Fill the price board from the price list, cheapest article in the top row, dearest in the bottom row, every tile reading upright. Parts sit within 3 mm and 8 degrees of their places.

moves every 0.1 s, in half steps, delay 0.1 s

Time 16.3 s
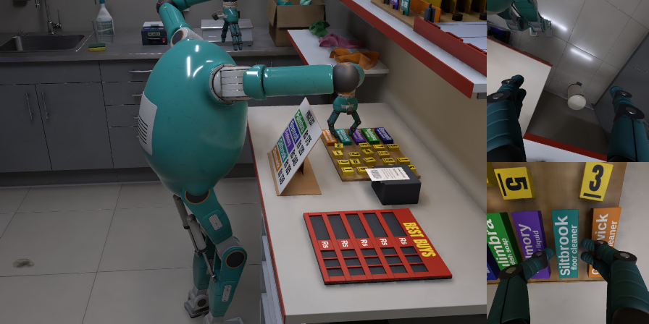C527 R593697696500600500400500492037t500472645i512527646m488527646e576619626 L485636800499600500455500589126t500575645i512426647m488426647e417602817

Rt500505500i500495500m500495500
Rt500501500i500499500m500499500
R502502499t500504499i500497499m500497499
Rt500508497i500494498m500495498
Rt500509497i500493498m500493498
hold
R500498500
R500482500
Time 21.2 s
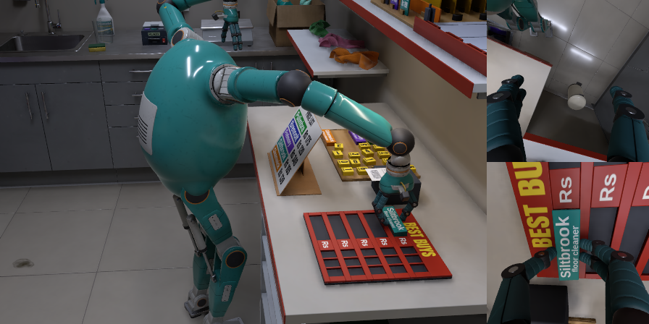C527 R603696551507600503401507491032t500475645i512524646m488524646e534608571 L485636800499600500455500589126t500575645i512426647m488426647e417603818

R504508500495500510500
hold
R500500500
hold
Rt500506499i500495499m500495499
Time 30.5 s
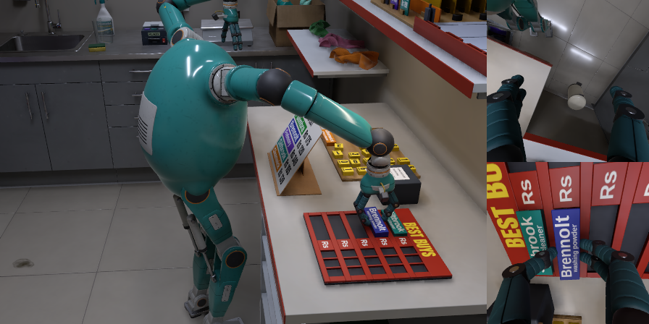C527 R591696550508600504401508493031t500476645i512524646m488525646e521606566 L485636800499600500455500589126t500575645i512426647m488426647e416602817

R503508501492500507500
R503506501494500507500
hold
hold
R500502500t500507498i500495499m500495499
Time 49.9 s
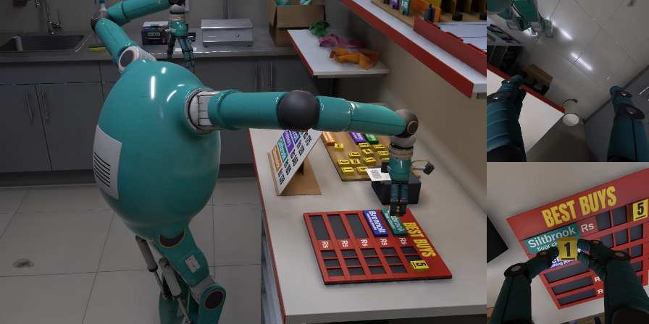C527 R603684541504600493485493401026t500478645i512521646m488521647e532605523 L438636738500600500437500578126t500575645i512426647m488426647e368602740

R513530421497474496500
R509526448498480498500
R506522471498488498500
R504512487
hold
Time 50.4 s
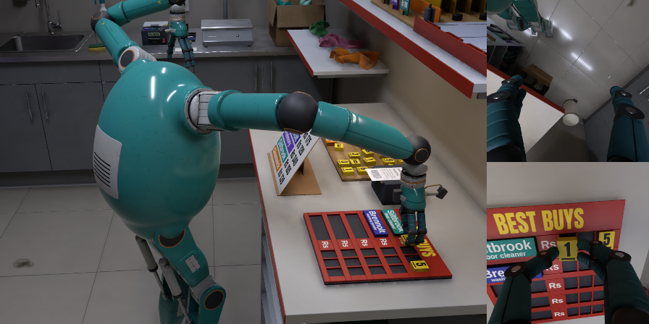C527 R606691521507599492506492401026t500478645i512521646m488521647e532606523 L438636738499600500437500578126t500575645i512426647m488426647e368602740

hold
hold
hold
R500512502500498502500
R500520502498500502500
R500520502498500502500
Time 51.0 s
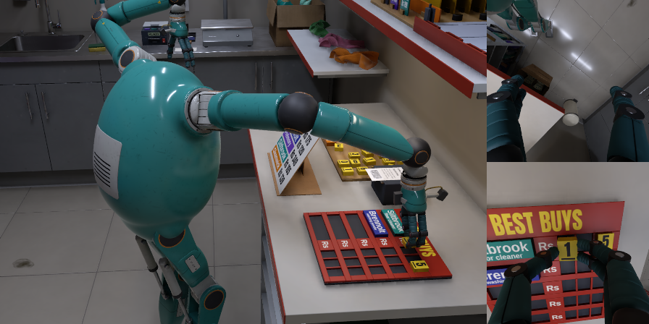C527 R607691521508599492507491401026t500478645i512521646m488521647e533607523 L438636738499600500437500578126t500575645i512426647m488426647e368602740

R498512500
R496508501
R496506503502500502500
R500506498510500511500
R505508495514500516500
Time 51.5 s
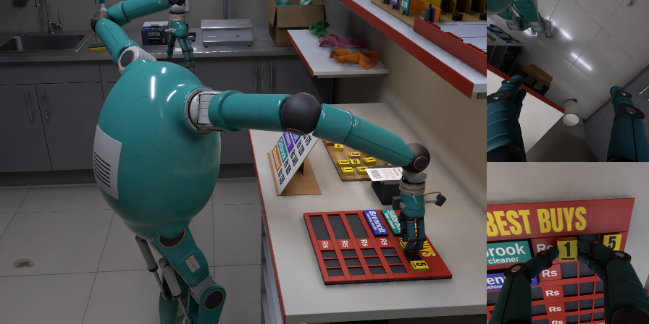C527 R606696522506599492507492401026t500478645i512521646m488521647e534607524 L438636738499600500437500578126t500575645i512426647m488426647e368602740

R506508497510500513500
hold
hold
hold
R500500500t500506498i500495499m500495498
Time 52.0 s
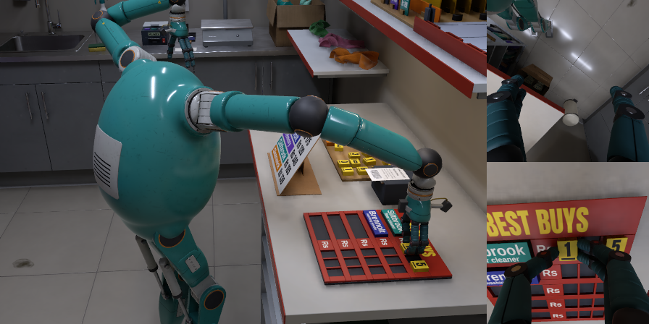C527 R607697521498600499507499400026t500478645i512521646m488521647e539610527 L438636738499600500437500578126t500575645i512426647m488426647e368602740

R500502500t500502500i500498500m500498500
R500500500t500499500i500501500m500501500
R500496500t500498500i500502500m500502500
R500484500t500497500i500503500m500503500
R499470504500504500500t500501500i500500499m500500499
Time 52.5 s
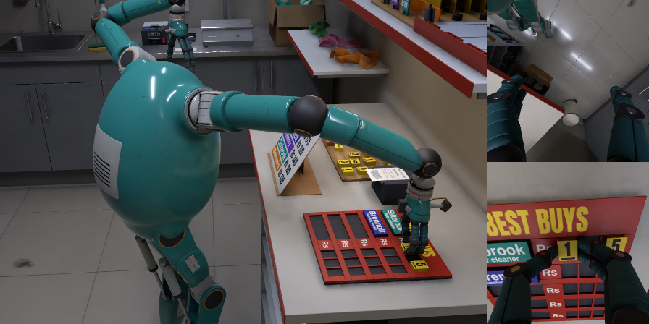C527 R607696521498600499507499400029t500477646i512523647m488523647e539610527 L438636738499600500437500578126t500575645i512426647m488426647e368602740

R498464527500522500500t500496500i500504500m500504500
R494464553500542500500t500495500i500505500m500505500
R492466584500564500500
R489470605500578500500
R488472613500584500500
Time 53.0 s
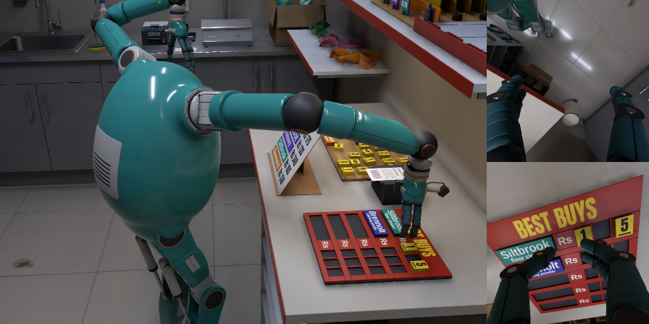C527 R605688532498600499478499402039t500472646i512527647m488527647e536607525 L438636738499600500437500578126t500575645i512426647m488426647e368602740

R486474613500586502500
R487476617500588502500
R487476619500590500500
R487478619500590500500
R487480619502590500500
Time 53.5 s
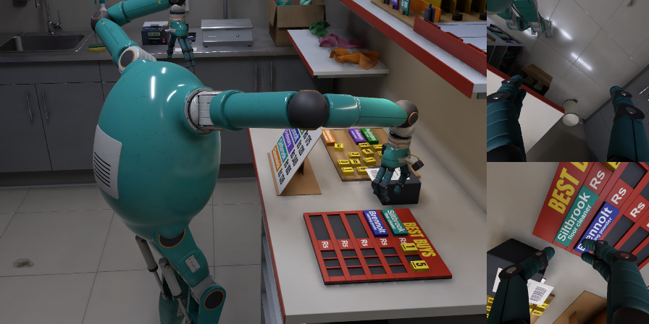C527 R602681564499600500414499448040t500471646i512528647m488528647e539607529 L438636738499600500437500578126t500575645i512426647m488426647e368602740

R487486621502592500500e537500547
R487492621500592502500e544498554
R488496623500590502500e543500562
R485506621500590502500
R487508621500590500500
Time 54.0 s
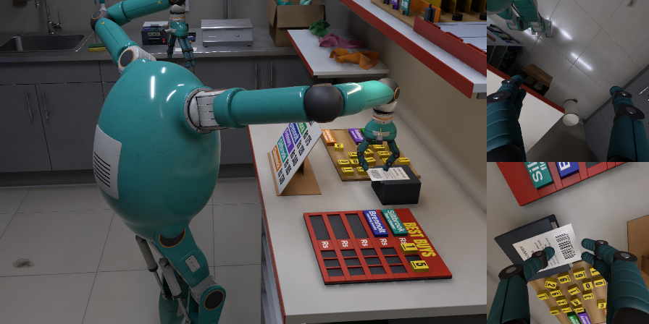C527 R599678597500600501404499529040t500471646i512528647m488528647e550607542 L438636738499600500437500578126t500575645i512426647m488426647e368602740

R487516619500590500500
R489530617500590500500
R490542613500590502500
R490544596500578502500e522514584
R491540574500564500500
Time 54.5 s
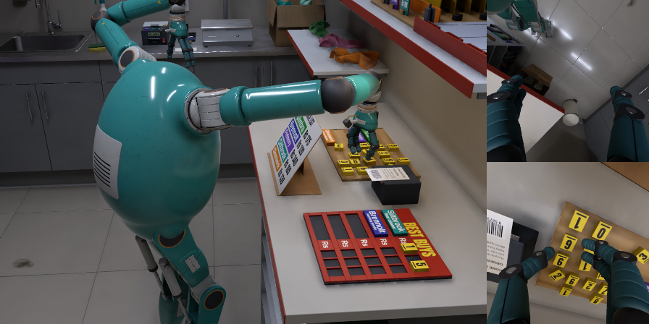C527 R596684629500600500458500591040t500471646i512528647m488528647e561611565 L438636738499600500437500578126t500575645i512426647m488426647e368602740

R495528551502546498500
R496524531502530500500
R498512514502514500500
R501504504500504500500
R500500500
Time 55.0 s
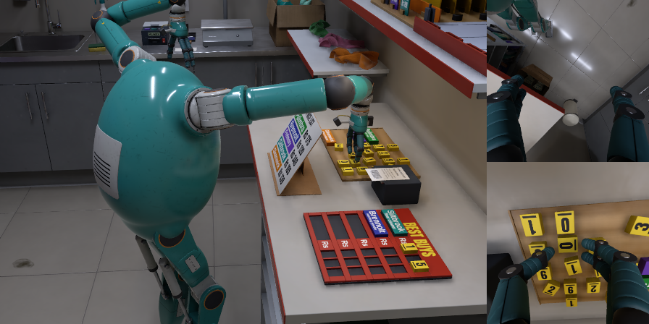C527 R595692642500600500495500600041t500471646i512528647m488528647e563613577 L438636738499600500437500578126t500575645i512426647m488426647e368602740

hold
R500502500
R502510498
R504520497500498500500
R502526500
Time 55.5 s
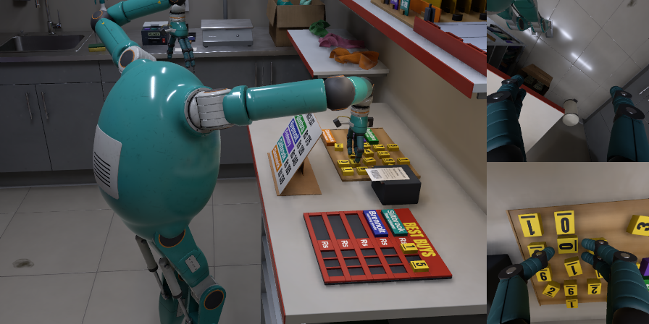C527 R595693642500600500495500600041t500471646i512528647m488528647e563614577 L438636738499600500437500578126t500575645i512426647m488426647e368602740

R500524500t500504500i500497500m500497500
R500516500t500505500i500495500m500495500
R500508500t500505500i500495500m500495500
R500504500t500505500i500495500m500495500
Rt500502500i500499500m500499500
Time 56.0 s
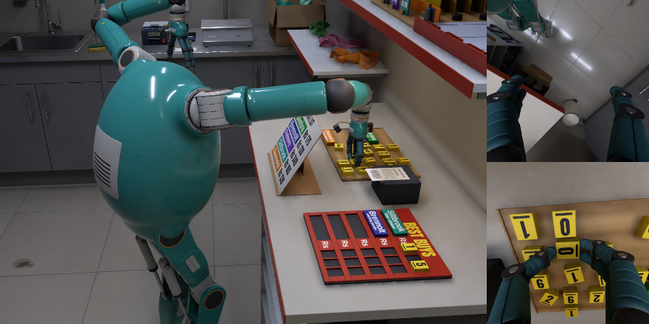C527 R595698642500600500494500600033t500475646i512525647m488525647e564616578 L438636738500600500437500578126t500575645i512426647m488426647e368602740

Rt500505498i500497499m500497499
Rt500509497i500494498m500494498
Ri500493498m500493498
Rt500509497i500493498
R500500500
R500484500
R501464496
R502452475500490500500
R505452451500478498500
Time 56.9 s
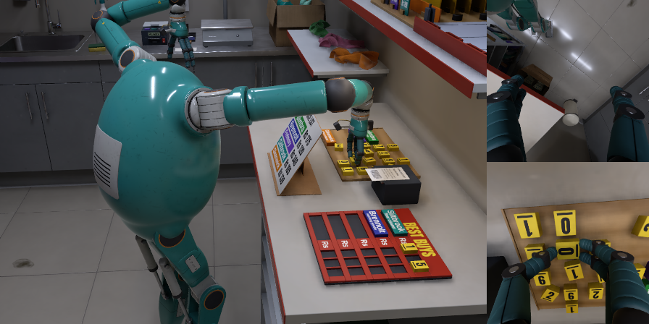C527 R595694641500600500494500600031t500476645i512524646m488524646e563615577 L438636738499600500437500578126t500575645i512426647m488426647e368602740

R509448420500468498500
R511442397498460498500
R511444383498458498500
R511452379498456498500
R512472375498456498500
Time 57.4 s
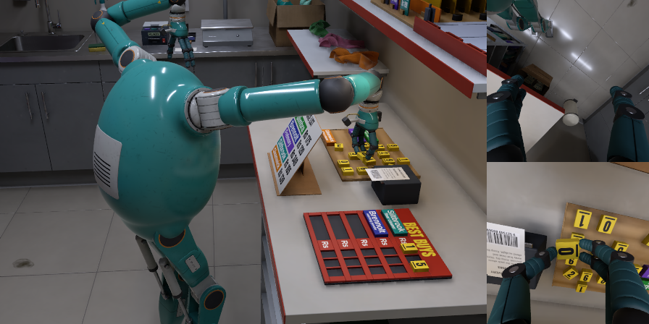C527 R597680619502600500464501593031t500476645i512524646m488524646e557608557 L438636738500600500437500578126t500575645i512426647m488426647e368602740

R514490371498456498500
R513498367499454496500
R513500367499454496500
R513506369500456498500
R514514371500456498500
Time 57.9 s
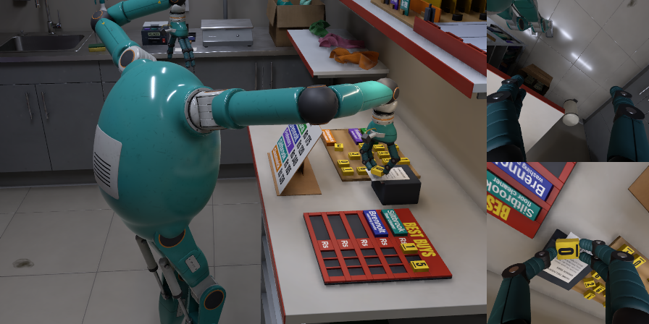C527 R600676583505600500429503570031t500476645i512524646m488524646e543606533 L438636738499600500437500578126t500575645i512426647m488426647e368602740

R513520369499454496500
R515524368499454496500
R514526371500456498500
R514528371500454498500
R515526368501454496500
